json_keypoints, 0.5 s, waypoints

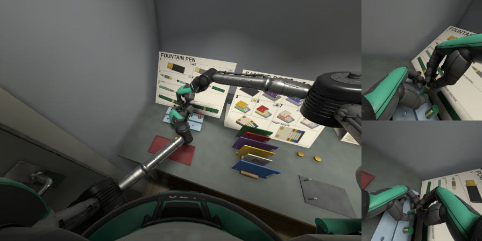R 558 -7 105, 2 -3 -100, 52 85 -2, 0, tips 14 39 124, 24 55 126, 6 52 125, -10 43 56, -22 42 51. L 554 0 60, 77 -39 -50, -46 -89 0, 19, tips 15 -30 124, 24 -64 125, 7 -64 125, -10 -40 65, -21 -38 58. Base. Head 1 50. Camera 98 1 572, 60 1 -80, 2 -100 0
{"right": {"points": [554.7, -3.1, 225.0, 552.4, -15.5, 105.2, 562.8, 1.5, 104.9], "thumb": [14.3, 38.7, 124.3], "index": [23.5, 55.5, 125.8], "middle": [5.5, 51.5, 124.6], "ring": [-9.9, 43.0, 56.1], "little": [-22.1, 42.2, 50.9]}, "left": {"points": [461.9, 47.2, 120.0, 545.6, -17.5, 60.1, 563.4, 17.1, 60.2], "thumb": [15.0, -29.8, 124.0], "index": [24.2, -63.5, 125.2], "middle": [6.6, -63.8, 125.2], "ring": [-9.5, -39.8, 65.1], "little": [-21.1, -38.4, 57.7]}, "base": [0.0, 0.0, 0.000], "head": [0.018, 0.874]}

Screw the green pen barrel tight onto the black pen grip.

{"right": {"points": [556.0, -5.0, 224.6, 562.8, -15.2, 104.8, 557.8, 4.2, 104.5], "thumb": [18.3, 51.7, 119.3], "index": [21.0, 42.5, 120.9], "middle": [6.3, 50.9, 124.4], "ring": [-10.1, 42.8, 56.0], "little": [-21.6, 41.8, 51.2]}, "left": {"points": [462.0, 47.0, 120.0, 545.7, -17.6, 60.0, 563.4, 16.9, 60.2], "thumb": [14.8, -29.9, 124.0], "index": [24.1, -62.8, 125.2], "middle": [6.6, -63.9, 125.2], "ring": [-9.5, -39.8, 66.1], "little": [-21.3, -39.5, 59.6]}, "base": [0.2, -0.1, 0.000], "head": [0.017, 0.874]}
